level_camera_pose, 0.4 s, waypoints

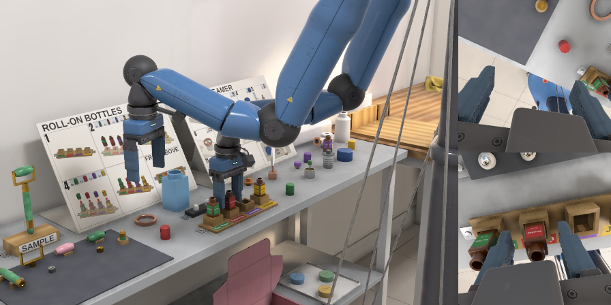R -11 627 1528, 0 100 0, 68 0 73, 56. L -196 474 1345, 0 100 0, 45 0 90, 94. Base. Camera 681, 0 31 95, 100 1 0
R497657632500600500568500573056 L451619586500600500545500590094 B500500500

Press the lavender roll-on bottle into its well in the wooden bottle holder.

R498653632
